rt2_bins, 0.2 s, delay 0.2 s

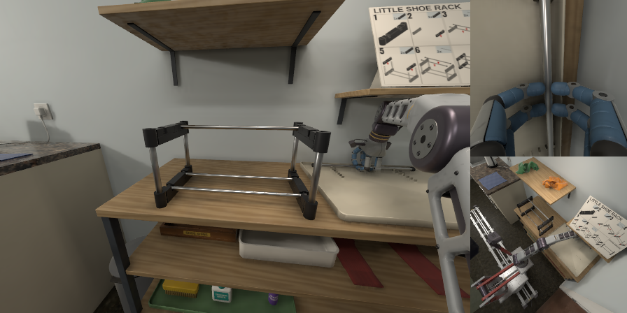R 1033 -269 10, 35 -1 -94, 94 -1 35, 7, tips 18 -12 130, 18 11 129, -18 12 130, -18 -11 130. Base. Head 7 18. Camera 327 201 271, 94 11 -31, 12 -99 0

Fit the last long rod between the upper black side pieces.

0 127 128 133 128 111 128 255 128 129 127 128 126 127 128 127 128 128 129 127 128 128 128 128 128
